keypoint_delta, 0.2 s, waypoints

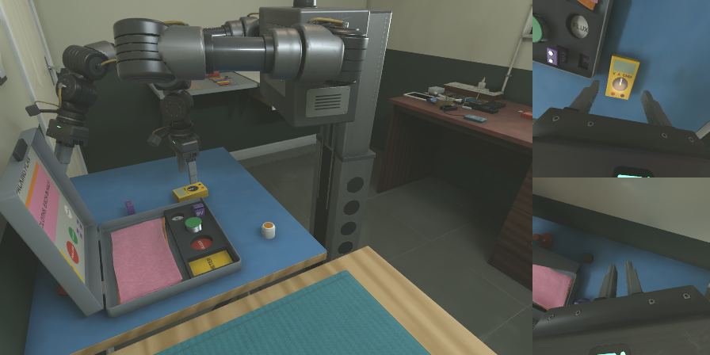R -553 385 743, -27 87 -42, -85 0 53, 16. L -236 446 820, 0 100 0, -56 0 83, 74. Base. Camera 1329, 0 49 87, 100 0 0

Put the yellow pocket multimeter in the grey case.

R500499501501501499500501499 L500500500500499501500500501 B500500500
